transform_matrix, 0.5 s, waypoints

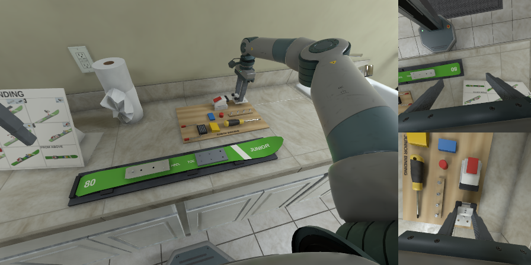R 788 -410 58, 0 0 -100, 100 1 0, 41. L 439 374 274, 0 0 -100, 0 100 0, 128. Base. Head -14 46. Camera 135 -19 524, 67 -16 -72, -23 -97 0
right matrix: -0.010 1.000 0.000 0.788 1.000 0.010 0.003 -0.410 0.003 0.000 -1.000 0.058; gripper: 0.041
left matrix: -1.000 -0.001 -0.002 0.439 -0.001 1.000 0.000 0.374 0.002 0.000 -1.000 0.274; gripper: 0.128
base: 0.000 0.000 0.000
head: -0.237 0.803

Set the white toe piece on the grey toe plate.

right matrix: -0.009 1.000 0.000 0.715 1.000 0.009 0.003 -0.355 0.003 0.000 -1.000 0.127; gripper: 0.031
left matrix: -1.000 -0.001 -0.003 0.438 -0.001 1.000 0.001 0.374 0.003 0.001 -1.000 0.274
head: -0.236 0.800
